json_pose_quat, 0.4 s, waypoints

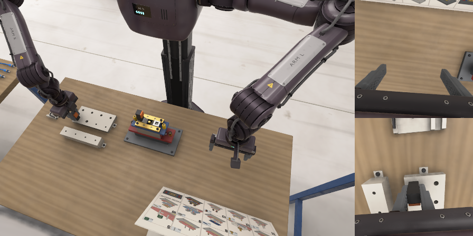R 409 -335 47, 0 0 -100, -100 -1 0, 21. L 423 361 172, 0 0 -100, 1 -100 0, 110. Base. Camera 709 287 857, -46 -18 -87, -31 95 -3
{"right": {"position": [0.409, -0.335, 0.047], "rotation": [0.001, 0.709, -0.705, -0.001], "gripper": 0.021}, "left": {"position": [0.423, 0.361, 0.172], "rotation": [0.000, 1.000, 0.003, -0.001], "gripper": 0.110}, "base": [0.000, 0.000, 0.000]}

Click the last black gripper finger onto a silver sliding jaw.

{"right": {"position": [0.408, -0.321, 0.115], "rotation": [0.001, 0.747, -0.665, -0.001], "gripper": 0.000}, "left": {"position": [0.423, 0.360, 0.172]}}
